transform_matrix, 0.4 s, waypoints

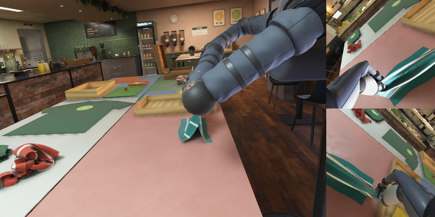R 440 -253 947, -12 -1 -99, 98 14 -12, 0, tips 15 39 123, 21 51 126, 7 52 125, -12 47 122, -28 49 109. L 408 -22 947, -11 -2 -99, -98 -14 11, 0, tips 14 -39 125, 22 -49 125, 5 -50 125, -12 -47 121, -28 -49 109. Base. Camera 248 849 1203, 31 -91 -28, -95 -30 -10
right matrix: -0.143 0.983 -0.116 0.440 0.990 0.143 -0.010 -0.253 0.007 -0.116 -0.993 0.947; gripper: 0.000; thumb: 0.015 0.039 0.123; index: 0.021 0.051 0.126; middle: 0.007 0.052 0.125; ring: -0.012 0.047 0.122; little: -0.028 0.049 0.109
left matrix: 0.144 -0.984 -0.109 0.408 -0.990 -0.142 -0.021 -0.022 0.005 0.111 -0.994 0.947; gripper: 0.000; thumb: 0.014 -0.039 0.125; index: 0.022 -0.049 0.125; middle: 0.005 -0.050 0.125; ring: -0.012 -0.047 0.121; little: -0.028 -0.049 0.109
base: 0.000 0.000 0.000

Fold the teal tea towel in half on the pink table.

right matrix: -0.140 0.971 -0.195 0.412 0.990 0.138 -0.024 -0.259 0.003 -0.196 -0.981 1.017; thumb: 0.021 0.076 0.101; index: 0.019 0.028 0.113; middle: 0.005 0.041 0.119
left matrix: 0.145 -0.971 -0.189 0.380 -0.989 -0.143 -0.021 -0.022 -0.007 0.191 -0.982 1.018; thumb: 0.021 -0.082 0.100; index: 0.018 -0.025 0.113; middle: 0.005 -0.038 0.119; ring: -0.012 -0.048 0.122; little: -0.027 -0.049 0.109
